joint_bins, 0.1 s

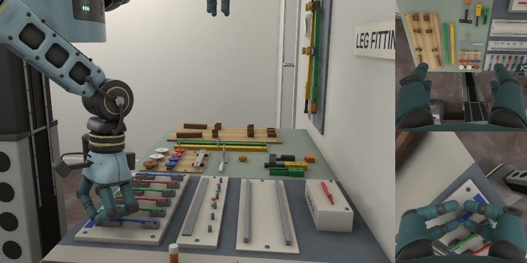R joints 56 84 -106 117 58 -54 -93, 273 -375 11, -6 -6 -100, -75 66 1, 6, tips 19 -11 109, 19 11 109, -19 11 109, -19 -11 109. L joints 114 39 -92 102 -69 99 -25, 434 124 409, 0 0 -100, 0 -100 0, 112, tips 19 66 131, 19 -66 131, -19 -66 131, -19 66 131. Torso joints 800. Base. Camera 515 -957 316, -13 97 -23, 99 13 -1

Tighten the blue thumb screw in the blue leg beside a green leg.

128 128 128 129 126 128 130 0 128 128 128 128 128 128 128 128 128 128 128 128 128 128 128 128 128 128 128 255 128 128 128 128 128 128 128 128 128 128 128 128 128 128 128 128
